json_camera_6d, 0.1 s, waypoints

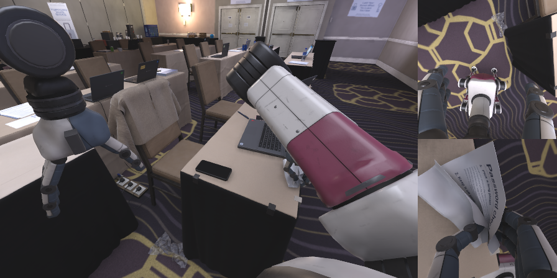R 356 155 667, 21 88 42, 80 10 -59, 11, tips 0 -14 144, 23 13 146, 0 15 147, -23 14 147. L -213 81 331, 0 83 55, 80 -33 50, 126, tips 0 76 145, 23 -74 147, 0 -74 147, -23 -74 147. Camera 520, 0 -83 -55
{"right": {"position": [0.356, 0.155, 0.667], "rotation": [0.561, -0.461, 0.687, 0.802, 0.096, -0.590], "gripper": 0.011, "thumb": [0.000, -0.014, 0.144], "index": [0.023, 0.013, 0.146], "middle": [0.000, 0.015, 0.147], "ring": [-0.023, 0.014, 0.147]}, "left": {"position": [-0.213, 0.081, 0.331], "rotation": [-0.602, -0.443, 0.664, 0.799, -0.334, 0.501], "gripper": 0.126, "thumb": [0.000, 0.076, 0.145], "index": [0.023, -0.074, 0.147], "middle": [0.000, -0.074, 0.147], "ring": [-0.023, -0.074, 0.147]}}

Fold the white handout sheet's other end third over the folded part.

{"right": {"position": [0.353, 0.153, 0.669], "rotation": [0.531, -0.471, 0.704, 0.759, -0.104, -0.643], "gripper": 0.011, "thumb": [0.000, -0.015, 0.144], "index": [0.023, 0.013, 0.146], "middle": [0.000, 0.014, 0.145], "ring": [-0.023, 0.013, 0.146]}, "left": {"position": [-0.213, 0.081, 0.332], "rotation": [-0.602, -0.443, 0.665, 0.799, -0.334, 0.501], "gripper": 0.126, "thumb": [0.000, 0.076, 0.145], "index": [0.023, -0.074, 0.147], "middle": [0.000, -0.074, 0.147], "ring": [-0.023, -0.074, 0.147]}}
